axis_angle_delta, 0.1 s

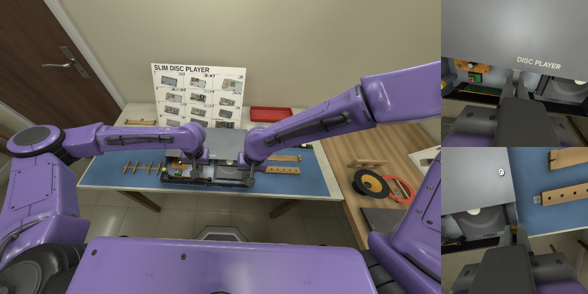R 368 -95 54, 0 -1 -100, -3 -100 1, 14. L 393 103 38, 0 0 -100, -3 -100 0, 11. Base. Head 2 55. Camera 122 3 590, 57 2 -82, 4 -100 0

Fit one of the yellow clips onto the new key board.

right position: 0.0 0.0 0.0; gripper: 0.0
left position: 0.0 0.0 -0.9; gripper: 0.0
base: 0.0 0.0 0.0
